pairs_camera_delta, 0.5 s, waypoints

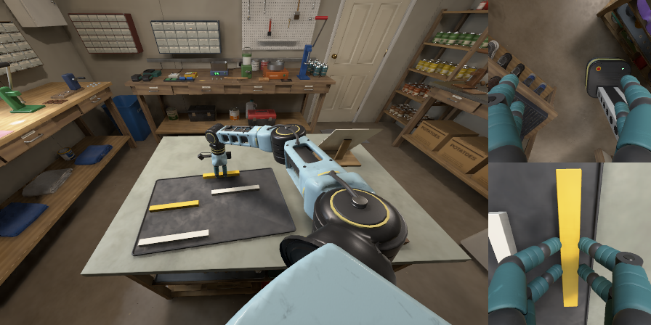R -111 51 790, -1 74 67, -14 -67 73, 16, tips 19 -16 130, 19 17 131, -19 17 130, -19 -16 130. L -529 333 92, 0 74 67, 68 -49 55, 112, tips 19 66 131, 19 -66 131, -19 -66 131, -19 66 131. Base. Head -47 42. Camera 613, 0 -74 -67

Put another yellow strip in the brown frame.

R: position x=+101 y=-19 z=-31 rotation rx=-0.4 ry=+0.8 rz=+0.8 grip=-14 thumb thumb_x=+0 thumb_y=+11 thumb_z=-3 index index_x=+0 index_y=-18 index_z=-8 middle middle_x=+0 middle_y=-18 middle_z=-7 ring ring_x=+0 ring_y=+18 ring_z=-7 | L: position x=+1 y=+0 z=+0 rotation rx=+0.0 ry=-0.1 rz=+0.1 | base forward=+0 left=+0 turn_left=+0.0
